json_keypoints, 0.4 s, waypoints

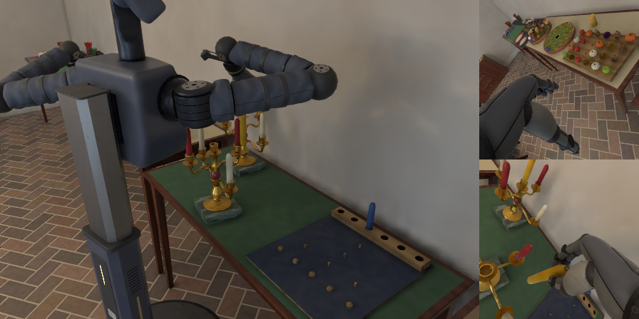R 393 -102 459, -7 -4 -100, 99 11 -7, 14, tips 16 30 124, 24 58 125, 5 60 125, -10 42 56, -22 42 51. L 200 579 423, 0 0 -100, -62 -78 0, 96, tips 15 12 123, 21 -106 124, 4 -106 125, -13 -107 122, -28 -104 102. Camera -570 -929 889, 67 59 -45, 65 -76 -3
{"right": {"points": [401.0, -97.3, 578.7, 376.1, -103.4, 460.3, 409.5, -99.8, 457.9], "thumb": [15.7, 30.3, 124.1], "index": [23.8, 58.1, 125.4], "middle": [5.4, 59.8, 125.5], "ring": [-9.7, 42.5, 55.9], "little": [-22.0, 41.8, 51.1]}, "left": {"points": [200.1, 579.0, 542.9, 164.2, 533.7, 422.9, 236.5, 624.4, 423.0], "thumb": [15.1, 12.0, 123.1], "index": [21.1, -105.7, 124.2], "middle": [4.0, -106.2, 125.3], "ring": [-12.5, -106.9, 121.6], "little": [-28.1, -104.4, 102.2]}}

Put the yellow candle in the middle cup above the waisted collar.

{"right": {"points": [358.6, -12.9, 579.7, 343.6, -17.0, 460.3, 363.4, -12.1, 459.4], "thumb": [16.8, 45.4, 119.8], "index": [22.1, 50.0, 122.4], "middle": [5.3, 52.0, 122.2], "ring": [-9.8, 42.3, 55.9], "little": [-21.7, 41.9, 51.1]}, "left": {"points": [199.6, 579.1, 543.3, 163.7, 533.7, 423.2, 236.0, 624.4, 423.3]}}
